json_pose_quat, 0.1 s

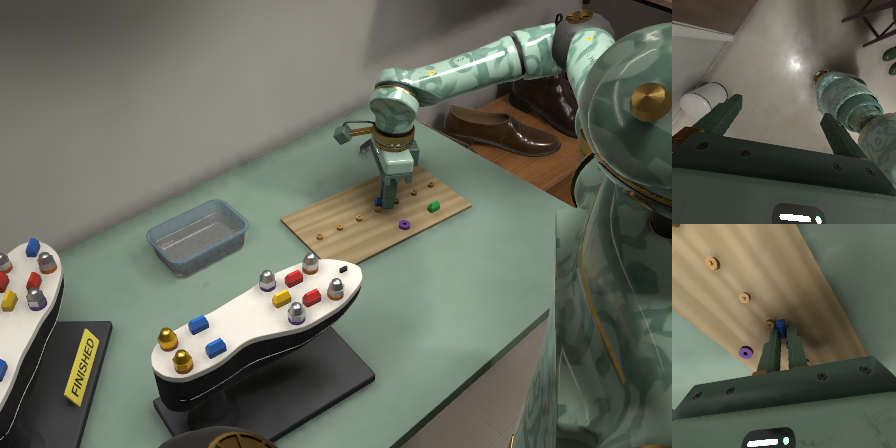R 392 -486 22, 0 1 -100, 41 -91 0, 11. L 202 579 301, 0 0 -100, 0 -100 0, 110. Base. Camera 273 466 787, 16 -74 -66, -97 -23 2
{"right": {"position": [0.392, -0.486, 0.022], "rotation": [0.003, -0.978, -0.209, -0.003], "gripper": 0.011}, "left": {"position": [0.202, 0.579, 0.301], "rotation": [0.000, 1.000, 0.000, 0.000], "gripper": 0.110}, "base": [0.000, 0.000, 0.000]}

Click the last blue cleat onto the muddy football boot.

{"right": {"position": [0.392, -0.485, 0.036], "gripper": 0.000}, "left": {"position": [0.202, 0.580, 0.301]}}
